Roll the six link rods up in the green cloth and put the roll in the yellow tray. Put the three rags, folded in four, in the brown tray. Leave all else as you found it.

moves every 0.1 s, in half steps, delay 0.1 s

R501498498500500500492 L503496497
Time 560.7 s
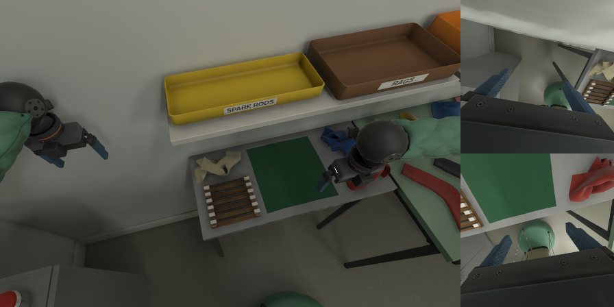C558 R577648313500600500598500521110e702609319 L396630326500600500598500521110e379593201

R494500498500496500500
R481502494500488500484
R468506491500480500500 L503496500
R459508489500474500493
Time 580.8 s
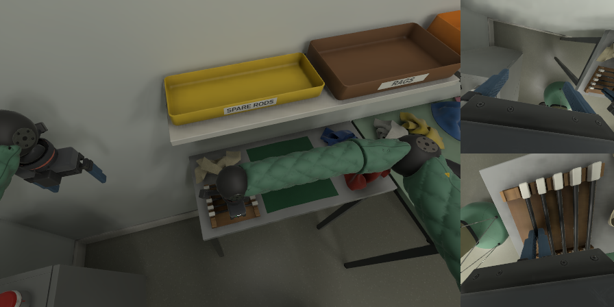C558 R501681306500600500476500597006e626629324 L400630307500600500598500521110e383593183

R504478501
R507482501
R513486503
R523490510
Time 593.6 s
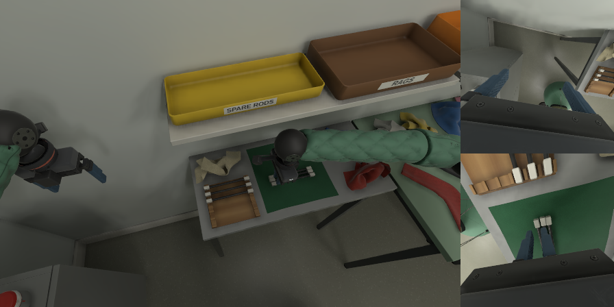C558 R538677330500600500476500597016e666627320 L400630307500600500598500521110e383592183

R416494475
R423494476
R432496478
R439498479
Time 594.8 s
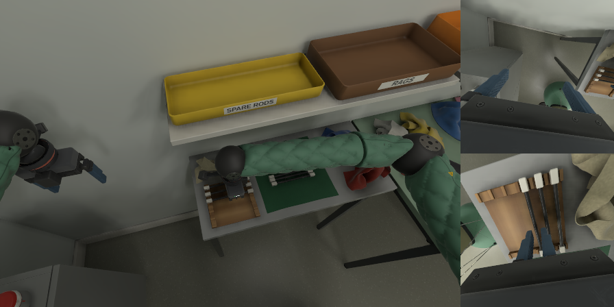C558 R499679319500600500476500597016e625628324 L400630307500600500598500521110e383593183

R495510496
R500514497
R501514498
R501512498
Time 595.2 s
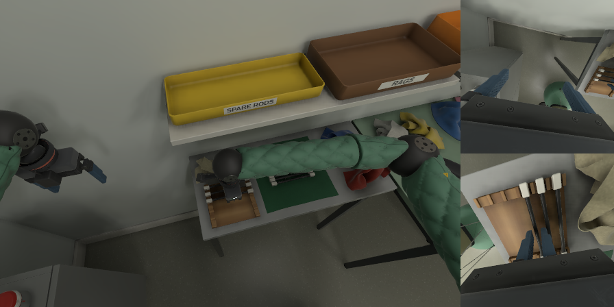C558 R498681318500600500476500597016e624629324 L400630307500600500598500521110e383593183

R501508498
hold
hold
R501496498499500502484
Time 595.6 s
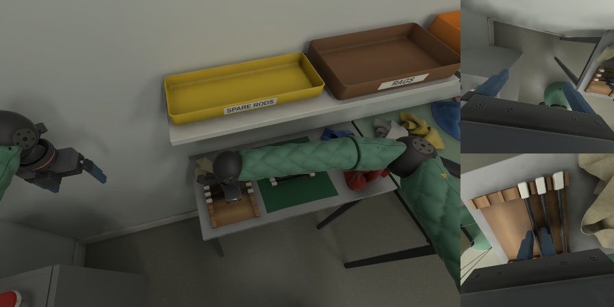C558 R498683318500600500476500597016e624631324 L400630307500600500598500521110e383593183

hold
hold
hold
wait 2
R503490500
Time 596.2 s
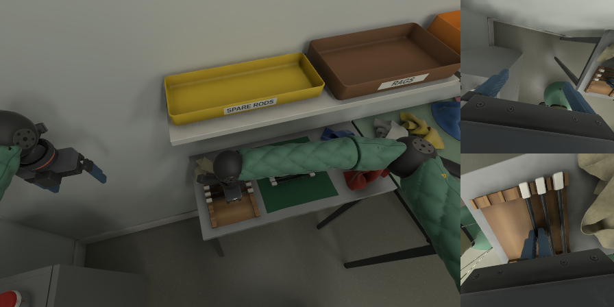C558 R498683318500600500476500597006e625631324 L400630307500600500598500521110e383593183

R504484498
R504478498
R504476498
R506478500
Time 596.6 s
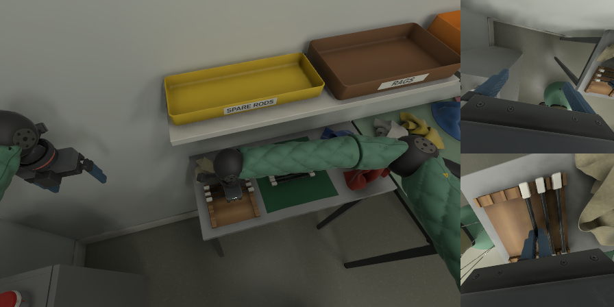C558 R498680319500600500476500597006e625629324 L400630307500600500598500521110e383593183

R508482499
R515486505e500492500
R523490510
R538492514
